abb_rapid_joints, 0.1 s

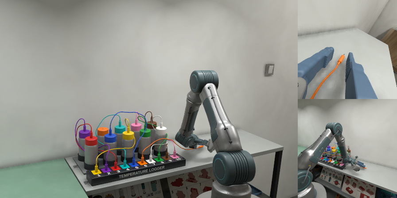R joints 25 40 119 -119 56 -24, 507 -421 43, 21 -90 -37, -97 -25 5, 39. Torso joints 18. Base. Camera -544 979 691, 72 -66 -22, -67 -74 3
MoveAbsJ [25.0,39.7,118.6,-118.5,56.0,-23.6], vmax, fine, tool0;
g_MoveTo 38.7;
Set_torso [18.4];
Set_base [0.0,0.0,0.0];

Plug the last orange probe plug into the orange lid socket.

MoveAbsJ [24.6,40.6,117.3,-116.6,56.3,-24.5], vmax, fine, tool0;
Set_base [0.0,0.1,0.0];
